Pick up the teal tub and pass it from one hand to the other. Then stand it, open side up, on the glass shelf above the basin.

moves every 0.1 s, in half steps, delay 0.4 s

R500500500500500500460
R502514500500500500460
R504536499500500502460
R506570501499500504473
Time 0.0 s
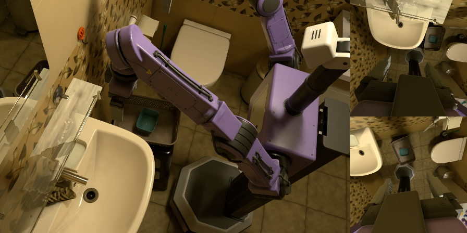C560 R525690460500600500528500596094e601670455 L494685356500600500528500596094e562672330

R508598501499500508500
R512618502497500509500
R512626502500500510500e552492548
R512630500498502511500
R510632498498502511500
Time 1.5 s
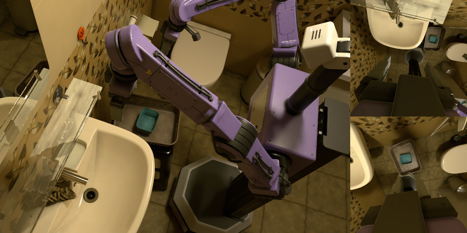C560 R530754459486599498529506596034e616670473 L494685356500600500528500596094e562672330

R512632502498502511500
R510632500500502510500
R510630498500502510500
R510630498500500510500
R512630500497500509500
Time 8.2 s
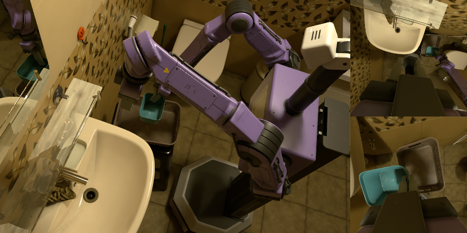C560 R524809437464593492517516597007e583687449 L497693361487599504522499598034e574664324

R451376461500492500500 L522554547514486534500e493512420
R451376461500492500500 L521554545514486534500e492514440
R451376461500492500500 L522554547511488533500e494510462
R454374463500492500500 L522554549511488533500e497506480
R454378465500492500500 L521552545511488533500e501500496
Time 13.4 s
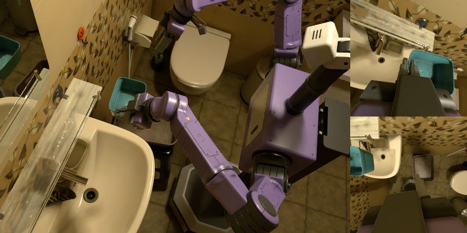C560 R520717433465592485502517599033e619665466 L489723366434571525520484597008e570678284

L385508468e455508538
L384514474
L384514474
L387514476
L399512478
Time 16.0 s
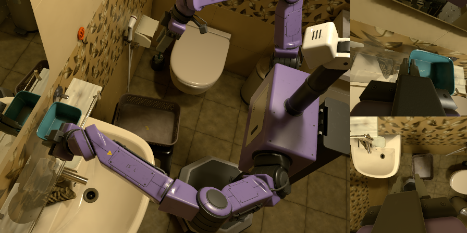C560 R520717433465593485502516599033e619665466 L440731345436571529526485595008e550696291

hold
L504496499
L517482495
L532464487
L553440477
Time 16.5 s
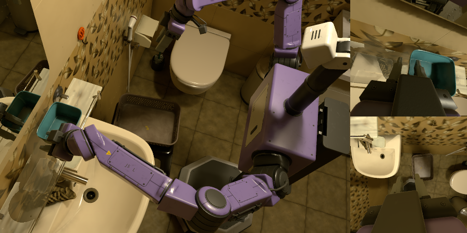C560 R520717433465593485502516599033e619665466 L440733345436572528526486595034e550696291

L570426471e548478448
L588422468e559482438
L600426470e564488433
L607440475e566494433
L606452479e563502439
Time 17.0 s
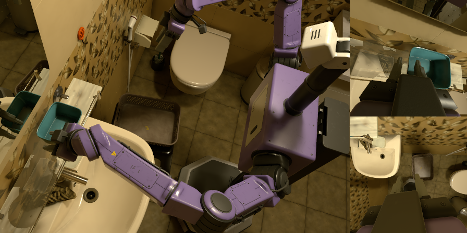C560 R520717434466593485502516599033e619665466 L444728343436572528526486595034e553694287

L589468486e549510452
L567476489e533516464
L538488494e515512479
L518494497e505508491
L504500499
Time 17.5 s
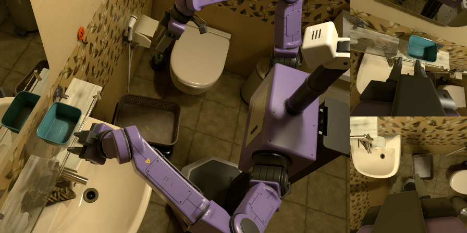C560 R520717433465593485502516599033e619665466 L465713337436571528526486595034e567691273

hold
hold
hold
hold
hold
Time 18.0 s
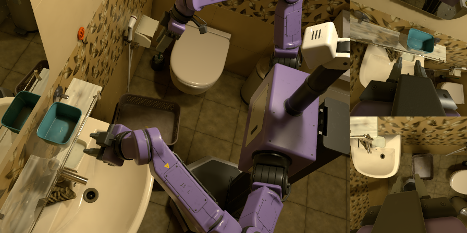C560 R520717433465593485502516599033e619665466 L474710335436572528526486595034e571694268

hold
hold
hold
hold
hold
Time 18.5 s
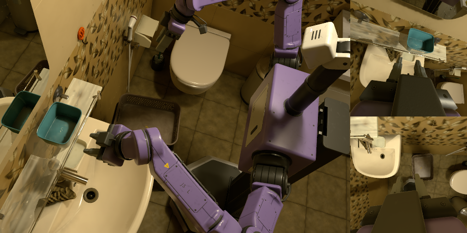C560 R520717433465593485502516599033e619665466 L474710335436572528526486595034e571694268

hold
hold
hold
hold
hold
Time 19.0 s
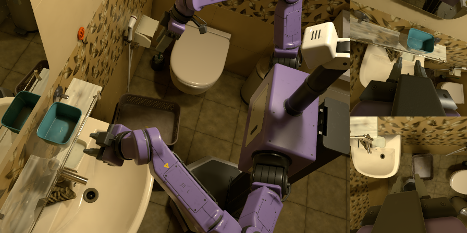C560 R520717433465593485502516599033e619665466 L474710335436572528526486595034e571694268

done
